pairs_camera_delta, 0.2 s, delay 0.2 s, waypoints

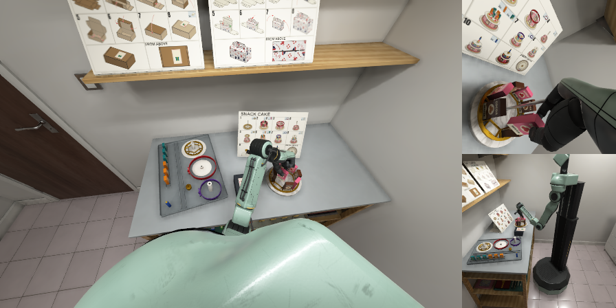R 268 87 777, 32 79 52, 73 -55 39, 5, tips 20 38 148, 22 70 150, 8 54 77, -14 51 68. Base. Head -43 52. Camera 1641, 0 -62 -79

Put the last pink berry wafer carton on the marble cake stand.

position x=+0 y=+27 z=+32 rotation rx=+0.0 ry=-0.6 rz=-0.6 grip=-5 thumb thumb_x=+1 thumb_y=+9 thumb_z=-3 index index_x=+2 index_y=-9 index_z=-3 middle middle_x=+0 middle_y=+0 middle_z=+0 ring ring_x=+0 ring_y=+0 ring_z=+0 | base forward=+0 left=+0 turn_left=-0.1
